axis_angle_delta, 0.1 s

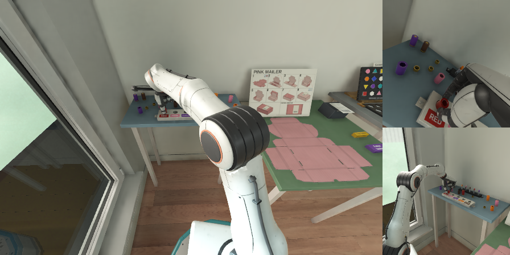R 674 417 45, 4 2 -100, 98 18 5, 10, tips 22 45 176, 22 88 178, 9 64 89, -14 61 79, -31 59 72. Base. Camera 24 169 515, 73 10 -67, 13 -99 0

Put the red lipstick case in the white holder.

position: 0.0 0.0 0.0; rotation: -0.67 0.72 -0.19 0.1; gripper: 1.2; thumb: 0.0 -0.2 0.0; index: 0.0 0.2 0.0; middle: 0.0 -0.1 0.0; ring: 0.0 0.0 0.0; little: 0.1 0.0 0.1
base: 0.0 0.0 0.0
